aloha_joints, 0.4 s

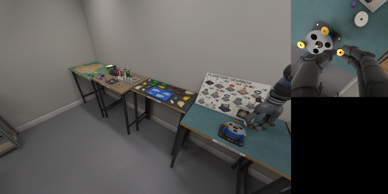R joints -3 136 -37 117 -35 24 -135, 438 -743 116, 1 0 -100, -34 -94 0, 13, tips 0 -19 176, 15 16 178, -15 17 178. Torso joints 579. Base. Camera 139 -24 614, 82 -15 -56, -18 -98 0
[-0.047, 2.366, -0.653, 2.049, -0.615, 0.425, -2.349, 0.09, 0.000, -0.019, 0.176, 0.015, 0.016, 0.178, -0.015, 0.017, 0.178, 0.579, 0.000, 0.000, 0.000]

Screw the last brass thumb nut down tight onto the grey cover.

[0.014, 2.356, -0.619, 2.162, -0.681, 0.378, -2.726, 0.00, 0.000, -0.013, 0.174, 0.015, 0.012, 0.176, -0.015, 0.012, 0.176, 0.579, 0.000, 0.000, 0.000]
